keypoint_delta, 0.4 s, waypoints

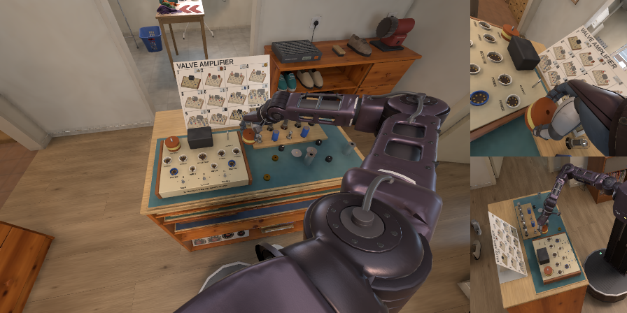R 55 479 473, 0 100 0, -64 0 77, 48, tips 12 9 104, 20 69 105, 6 70 105, -9 35 47, -18 36 43. Base. Head -35 53. Camera 614, 0 79 61, 100 0 0

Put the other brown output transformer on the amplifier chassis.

R417481539491501512510501490t504543486i498478495m499477493r500500500l500500500 B500500500
